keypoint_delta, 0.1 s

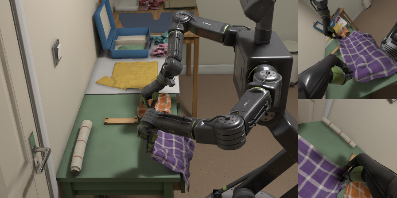R -23 942 1560, -1 100 0, -100 -1 -6, 0, tips 16 43 125, 26 51 126, 3 45 124, -10 43 56, -22 42 51. L -27 948 1274, -14 99 0, 1 0 -100, 0, tips 15 -39 125, 26 -49 125, 8 -50 126, -10 -43 55, -22 -42 51. Base. Camera 1828, -2 50 87, 100 3 0

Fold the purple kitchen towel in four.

R467526503487500499487498499t501520492i494488495m502493496r499500500l501500500 L465526501488498497488498497t502476491i495512495m497511494r500500500l501501500 B500500500
